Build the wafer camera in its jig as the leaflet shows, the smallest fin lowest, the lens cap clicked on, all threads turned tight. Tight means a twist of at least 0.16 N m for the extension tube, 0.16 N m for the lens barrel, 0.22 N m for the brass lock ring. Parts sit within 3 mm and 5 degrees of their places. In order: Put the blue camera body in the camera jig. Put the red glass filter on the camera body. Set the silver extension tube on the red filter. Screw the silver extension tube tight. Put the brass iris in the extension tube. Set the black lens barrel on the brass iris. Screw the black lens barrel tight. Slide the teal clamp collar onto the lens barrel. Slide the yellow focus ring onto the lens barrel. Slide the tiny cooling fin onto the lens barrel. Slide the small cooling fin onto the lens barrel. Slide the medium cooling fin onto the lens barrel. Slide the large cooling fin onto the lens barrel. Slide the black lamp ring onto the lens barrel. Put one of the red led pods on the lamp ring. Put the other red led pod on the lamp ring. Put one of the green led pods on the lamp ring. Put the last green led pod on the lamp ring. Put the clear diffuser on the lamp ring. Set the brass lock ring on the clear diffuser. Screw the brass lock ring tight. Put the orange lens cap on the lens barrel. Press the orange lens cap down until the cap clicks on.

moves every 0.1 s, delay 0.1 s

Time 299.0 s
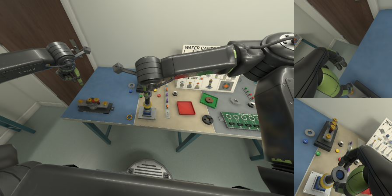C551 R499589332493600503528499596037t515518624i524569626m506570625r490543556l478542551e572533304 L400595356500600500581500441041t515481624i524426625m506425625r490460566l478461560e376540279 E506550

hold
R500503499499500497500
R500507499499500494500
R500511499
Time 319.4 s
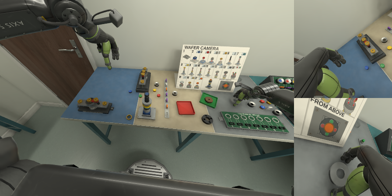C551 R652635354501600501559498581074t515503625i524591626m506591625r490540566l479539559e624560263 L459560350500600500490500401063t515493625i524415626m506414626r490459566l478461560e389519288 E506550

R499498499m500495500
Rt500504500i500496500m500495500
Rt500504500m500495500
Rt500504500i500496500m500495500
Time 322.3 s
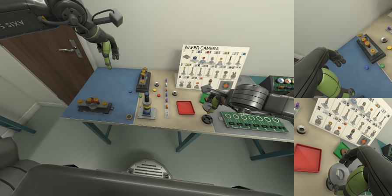C551 R571602320501600502542498591051t515511624i524578625m506576625r490542556l478542551e626549258 L459560351500600500490500401063t515493625i524415626m506414626r490459566l478461560e389519288 E506550

R442484502499496500500e469482558
R442484505499496500500
R442484506499496500500
R443484506500496500500
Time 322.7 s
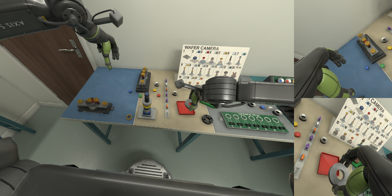C551 R546596322501600501537499593051t515511624i524578625m506576625r490542556l478542551e611542282 L459560350500600500490500401063t515493625i524415626m506414626r490459566l478461560e390519288 E506550

R443483506500496501500
R443483506500496501500
R443484507500496501500
R446485506500496500500
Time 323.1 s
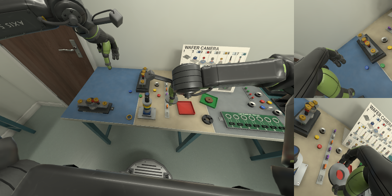C551 R521589326500600501531499595051t515511624i524578625m506576625r490542556l478542551e589537298 L459560350500600500490500401063t515493625i524415626m506414626r490459566l478461560e390519288 E506550

R455487504501497500500
R467490503501498501500
R484494501
R496497500
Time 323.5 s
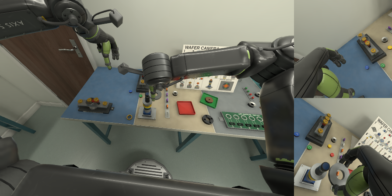C551 R507585328500600501528499596051t515511624i524578625m506576625r490542556l478542551e577534303 L459560350500600500490500401063t515493625i524415626m506414626r490459566l478461560e390519288 E506550

hold
hold
hold
hold
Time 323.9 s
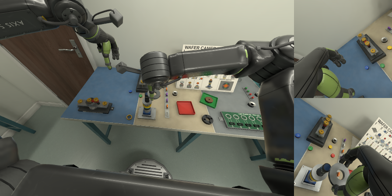C551 R506585328500600502528499596051t515511624i524578625m506576625r490542556l478542551e575534303 L459560350500600500490500401063t515493625i524415626m506414626r490459566l478461560e390519288 E506550

R502500498
R503500497
R503499498
hold
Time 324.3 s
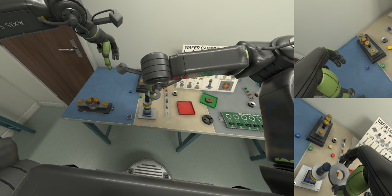C551 R506585327500600502528499596051t515511624i524578625m506576625r490542556l478542551e576534303 L459560350500600500490500401063t515493625i524415626m506414626r490459566l478461560e390519288 E506550

hold
hold
R492501505501500504500
R484503511502500509500
R485504509503500509500
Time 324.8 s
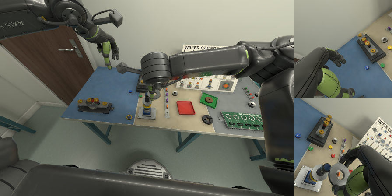C551 R505585329498600502528499596051t515511624i524578625m506576625r490542556l478542551e575534303 L459560350500600500490500401063t515493625i524415626m506414626r490459566l478461560e390519288 E506550

R490504504503500507500
R494504500t499516498r500501499
R497503499500500502500
R498501499500500500500
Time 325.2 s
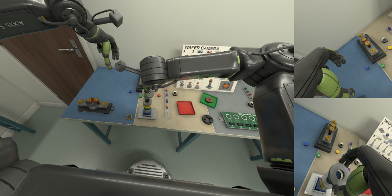C551 R499588332488599505528498596051t514511624i524578625m506576625r490543556l478542551e574538304 L459560350500600500490500401063t515493625i524415626m506414626r490459566l478461560e390519288 E506550

R499501500500500498500
R499501500499500495500
R500501499498500493500
R500500499t502516498
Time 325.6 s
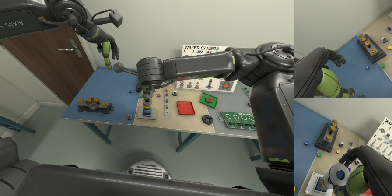C551 R498589332491600504528498596051t513511624i524578625m506576625r490543556l478542551e572538305 L459560350500600500490500401063t515493625i524415626m506414626r490459566l478461560e390519288 E506550

hold
hold
R501499498500500500500
hold
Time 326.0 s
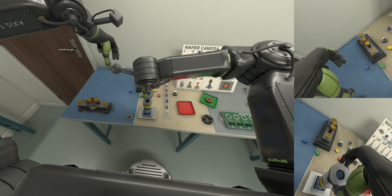C551 R499589332495600503528499596051t514511624i524578625m506576625r490543556l478542551e570537305 L459560350500600500490500401063t515493625i524415626m506414626r490459566l478461560e390519288 E506550

R500501499500500498500
R500504500499500496500
R500508499499500496500
R501513499
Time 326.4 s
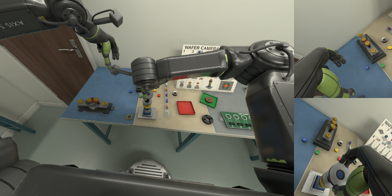C551 R498590332498600502528498596051t514511624i524578625m506576625r490543556l478542551e569537306 L459560350500600500490500401063t515493625i524415626m506414626r490459566l478461560e390519288 E506550

R501517499500500499500
R501521498
R501519498
R501512499
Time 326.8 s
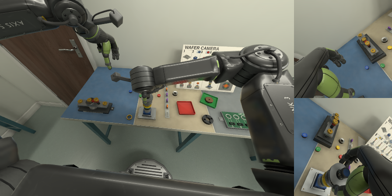C551 R498599332501600501528498596051t514511624i524578625m506576625r490543556l478542551e567542307 L459560350500600500490500401063t515493625i524415626m506414626r490459566l478461560e390519288 E506550

R501505499
R501503499
R501502499
hold
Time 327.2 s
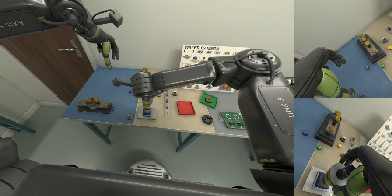C551 R498602332501600502528498596051t514511624i524578625m506576625r490543556l478542551e567543307 L459560350500600500490500401063t515493625i524415626m506414626r490459566l478461560e390519288 E506550

hold
Rt501512500i500495500m500494499
Rt500504500i500498500m500498500
Rt500499500i500501500m500501500
Rt500497500i500503500m500503500
Rt500495500i500505500m500505500
Rt500491500i500511500m500513500r500498504l500499502
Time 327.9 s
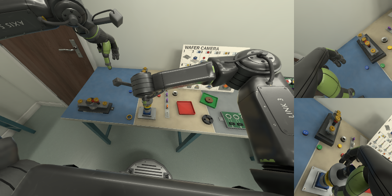C551 R498602332501600502528498596056t514508624i524580626m506579625r490543556l478542551e567543307 L459560350500600500490500401063t515493625i524415626m506414626r490459566l478461560e390519288 E506550

R501498498t501495500m500511500l500498505
Rt501498500m500507500r500498507l500499504
R501498499t500501500r500500504
Rt500501500r500500502l501499503
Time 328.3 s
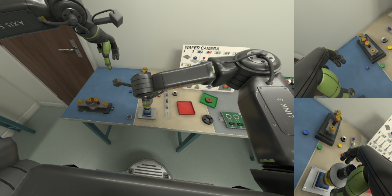C551 R498602332501600502528498596072t515503624i524590626m506590625r490541562l478540556e567543307 L459560350500600500490500401063t515493625i524415626m506414626r490459566l478461560e390519288 E506550

Rr500500502
Rl501499503
Rr500500502
R502495498r500500502
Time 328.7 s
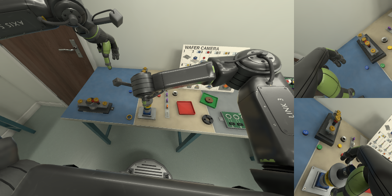C551 R498602332501600502528498596072t515503624i524590626m506590626r490541564l479539559e567543307 L459560350500600500490500401063t515493625i524415626m506414626r490459566l478461560e390519288 E506550

R504491498
R509487497
R514485495
R521484493
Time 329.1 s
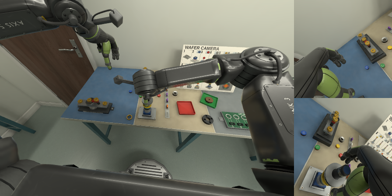C551 R501598331500600502528498596072t515503624i524590626m506590626r490541566l479539559e569541306 L459560350500600500490500401063t515493625i524415626m506414626r490459566l478461560e390519288 E506550

R524486492
R516492495
hold
R500499499
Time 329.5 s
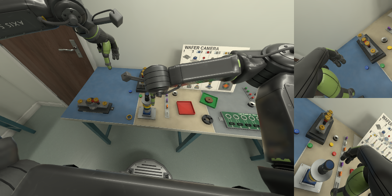C551 R508594329500600502528498596072t515503624i524590626m506590626r490541566l479539559e577538304 L459560350500600500490500401063t515493625i524415626m506414626r490459566l478461560e389519288 E506550

hold
R502499498t500499500i499501500m500501500
R511502497500502500500
R523507496500504500500i500501500m500501500
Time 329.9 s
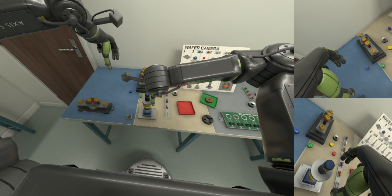C551 R509594329500600502528498596073t515503624i524590626m506590626r490541566l479539559e577538303 L459560350500600500490500401063t515493625i524415626m506414626r490459566l478461560e390519288 E506550

R536512495500506500500
R547516494500508500500
R552518493500510500500
R553518493500510500500
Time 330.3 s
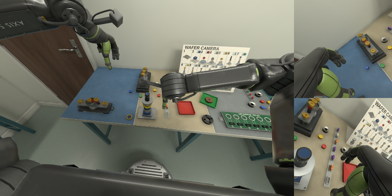C551 R525600327501600502538498592074t515503624i524591626m506591625r490541566l479539559e589541299 L459560350500600500490500401063t515493625i524415626m506414626r490459566l478461560e390519288 E506550

R553518493500510500500
R552518493500510500500
R552518492500510500500
R553518492500510500500
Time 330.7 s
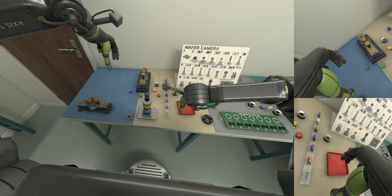C551 R551609324500600502553499585074t515503624i524591626m506591625r490541566l479539559e610548284 L459560350500600500490500401063t515493625i524415626m506414626r490459566l478461560e389519288 E506550

R553519493500510500500
R552518494500510499500
R552518493500510499500
R551518493500509500500e519506461
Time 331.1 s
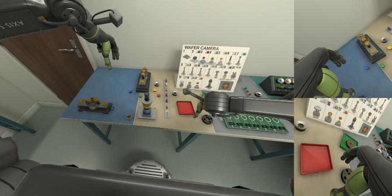C551 R571617322501600501564499577074t515503624i524591626m506591625r490541566l479539559e620551271 L459560350500600500490500401063t515493625i524415626m506414626r490459566l478461560e389519288 E506550

R544515494500508500500e515503467
R534510496501507500500
R518505497
R505502499
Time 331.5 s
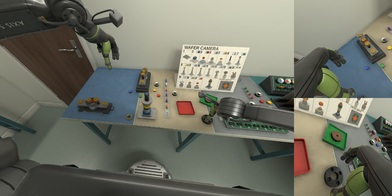C551 R588623319500600501572499569074t515503624i524591626m506591625r490541566l479539559e627554255 L459560350500600500490500401063t515493625i524415626m506414626r490459566l478461560e389519288 E506550

hold
hold
R499498499
hold
R499498499
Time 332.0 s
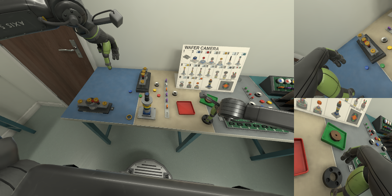C551 R589623319501600501572498569074t515503624i524591626m506591625r490541566l479539559e627554255 L459560350500600500490500401063t515493625i524415626m506414626r490459566l478461560e389519288 E506550

R498498499
hold
hold
hold
R501509498
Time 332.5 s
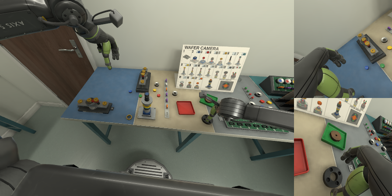C551 R588623319501600502572498569074t515503624i524591626m506591625r490541566l479539559e627554255 L459560350500600500490500401063t515493625i524415626m506414626r490459566l478461560e389519288 E506550

R502519497
R501520498
R500517499
R499513499
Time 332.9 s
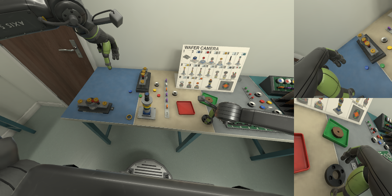C551 R589629319501600501572498569074t515503624i524591626m506591625r490541566l479539559e627556256 L459560350500600500490500401063t515493625i524415626m506414626r490459566l478461560e389519288 E506550

R499509499
R500506499
R500504499
hold
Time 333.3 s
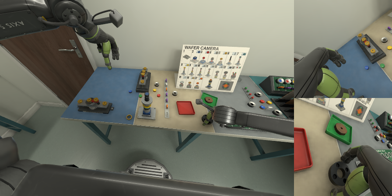C551 R589634319501600502572498569074t515503624i524591626m506591625r490541566l479539559e626558257 L459560350500600500490500401063t515493625i524415626m506414626r490459566l478461560e389519288 E506550

hold
R500498499t500506500i500496500m500495500
R500497499
Ri500496500m500495500
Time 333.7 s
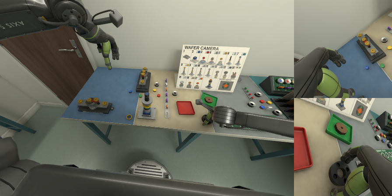C551 R589635319501600502572498569069t515505624i524589626m506589625r490541566l479539559e626558257 L459560350500600500490500401063t515493625i524415626m506414626r490459566l478461560e389519288 E506550

Rt500505500i500496500m500495500
R499498499t500505500i500495500m500495500
Rm500495500
Rt500504500i500495500m500499500
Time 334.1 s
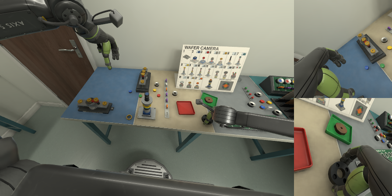C551 R589634319501600501572498569057t515511624i524583626m506582626r490541566l479539559e626558257 L459560350500600500490500401063t515493625i524415626m506414626r490459566l478461560e389519288 E506550

Rt500499500i500495500
Rt500499500i499500500m500499500
Rt500506500i499499500m500496499
Rt501513499i499496500m500494499r500500497l500500498
Rt501516498i500494499m500493498
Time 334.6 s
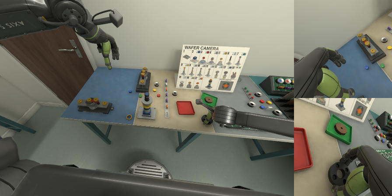C551 R589634319501600501572498569056t515511624i523582626m506582625r490541566l479539559e626558257 L459560350500600500490500401063t515493625i524415626m506414626r490459566l478461560e389519288 E506550

Ri500493499r500500497l501500497
Rt500515498i500492499m500491498r500500497
Rm500491499l501501497
R500499500r500500497
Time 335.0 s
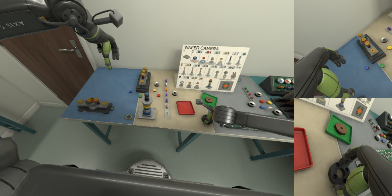C551 R589634319501600501572498569054t515513624i524581625m506581625r490541562l479539556e626558257 L459560350500600500490500401063t515493625i524415626m506414626r490459566l478461560e389519288 E506550

hold
R500499499r500501497l500500498
hold
hold
R497490499500499500500r499501498l500501499
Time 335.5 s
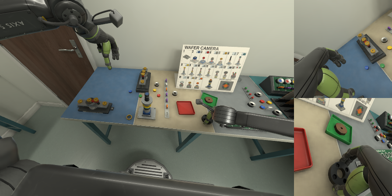C551 R589634319501600502572498569053t515513624i524581625m506581625r491541558l479540553e626558257 L459560350500600500490500401063t515493625i524415626m506414626r490459566l478461560e389519288 E506550

R492480500500496500500
R477471504500489500500
R462467506500482500500t501515498r500501499l500501499e495487515
R453466508500477500500e490484521
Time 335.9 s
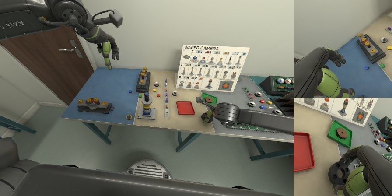C551 R582626320500600501564499577053t515513624i524581625m506581625r490542557l479541552e625554260 L459560350500600500490500401063t515493625i524415626m506414626r490459566l478461560e389519288 E506550

R449467509500476500500
R448469509500476500500
R448468509500476500500
R448469508500476500500
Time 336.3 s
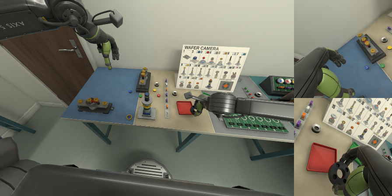C551 R563614324500600501537499593053t515513624i524581625m506581625r490543556l478542551e622549268 L459560350500600500490500401063t515493625i524415626m506414626r490459566l478461560e389519288 E506550

R449469508500476500500
R449469509500476501500e478479524
R449469509500477501500
R448468509501477501500
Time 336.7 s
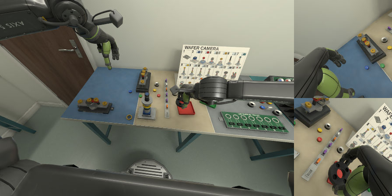C551 R538599329500600501497499600053t515513624i524581625m506581625r490543556l478542551e610539282 L459560350500600500490500401063t515493625i524415626m506414626r490459566l478461560e389519288 E506550

R448468508500476501500
R449469508500476500500
R451472508501477500500
R461486506501483501500
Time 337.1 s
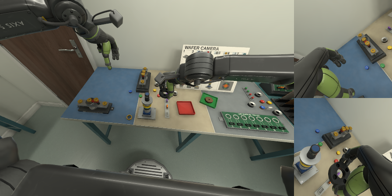C551 R518587333500600501466499594053t515513624i524581625m506581625r490543556l478542551e601534289 L459560350500600500490500401063t515493625i524415626m506414626r490459566l478461560e390519288 E506550

R475500504500489501500
R489504501
hold
R501499499501500501500
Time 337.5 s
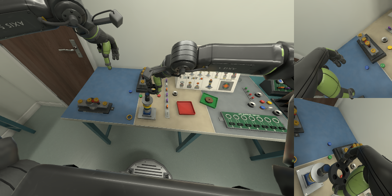C551 R506585335500600501449499586053t515513624i524581625m506581625r490543556l478542551e593533295 L459560350500600500490500401063t515493625i524415626m506414626r490459566l478461560e390519288 E506550

hold
hold
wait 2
R502499498
hold
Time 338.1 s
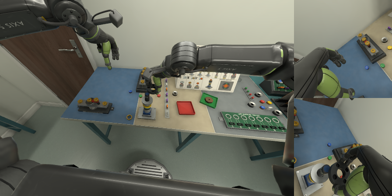C551 R505585335499600501449498586053t515513624i524581625m506581625r490543556l478542551e593534295 L459560350500600500490500401063t515493625i524415626m506414626r490459566l478461560e390519288 E506550

hold
R501499499
hold
R501499499
R497500497498501502500
R490502494496503506500e496502503
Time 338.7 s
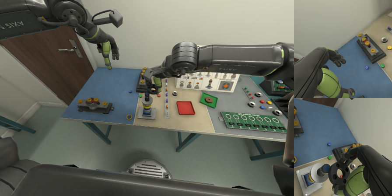C551 R506585335499600501449498586053t515513624i524581625m506581625r490543556l478542551e593534295 L459560350500600500490500401063t515493625i524415626m506414626r490459566l478461560e390519288 E506550

R486503492495503508500
R488504493496502508500t502515498
R493504495498501506500
R497503496
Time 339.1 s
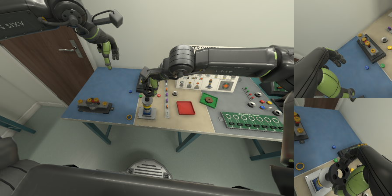C551 R500587333489599495453499588053t515513624i524581625m506581625r490543556l478542551e592536296 L459560350500600500490500401063t515493625i524415626m506414626r490459566l478461560e390519288 E506550

R498502497500500500500
R498501498500500498500
R499501498502500497500
R499501498504500494500
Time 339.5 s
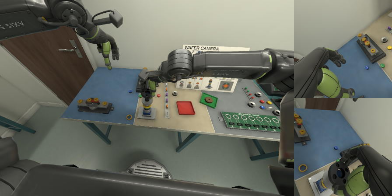C551 R499588332488599495453499588053t516513624i524581625m506581625r490543556l478542551e591537297 L459560350500600500490500401063t515493625i524415626m506414626r490459566l478461560e390519288 E506550

R499501498503500494500
hold
hold
hold
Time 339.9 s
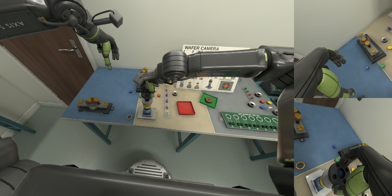C551 R498589332494600498453499588053t516513624i524581625m506581625r490543556l478542551e589535298 L459560350500600500490500401063t515493625i524415626m506414626r490459566l478461560e390519288 E506550

R501502498502500497500
R500506498503500495500
R499511498t499515498
R500514499501499499500
